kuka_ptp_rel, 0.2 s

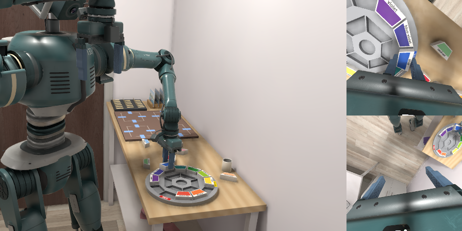R joints 137 33 -97 106 -47 98 -107, 336 -105 503, 0 0 -100, 0 100 0, 110. L joints 37 84 -81 124 -122 58 -66, 260 356 50, 0 -1 -100, -91 42 -1, 33. Torso joints 488. Base. Camera 940 -722 683, -50 81 -32, 83 55 7

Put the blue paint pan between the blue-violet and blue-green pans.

L: PTP_REL {A1 -0.74, A2 -1.04, A3 -0.50, A4 -1.11, A5 -1.15, A6 -0.81, A7 0.49}
L: GRIP(28.4)
